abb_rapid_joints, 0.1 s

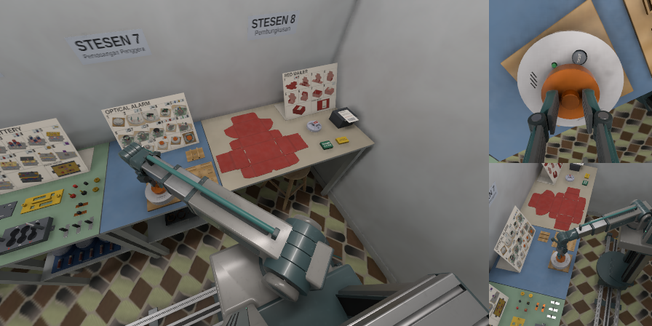R joints -38 88 91 90 0 -88 68, 559 391 89, 0 0 -100, -50 -86 0, 29. Torso joints 630. Base. Camera 23 144 830, 55 -21 -81, -35 -94 0
MoveAbsJ [-37.5,87.9,91.2,90.5,0.0,-87.8,67.8], vmax, fine, tool0;
g_MoveTo 28.5;
Set_torso [629.5];
Set_base [0.0,0.0,0.0];

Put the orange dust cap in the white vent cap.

MoveAbsJ [-37.5,88.5,91.0,90.3,0.0,-88.4,67.8], vmax, fine, tool0;
g_MoveTo 35.3;
Set_base [0.0,-0.1,0.0];
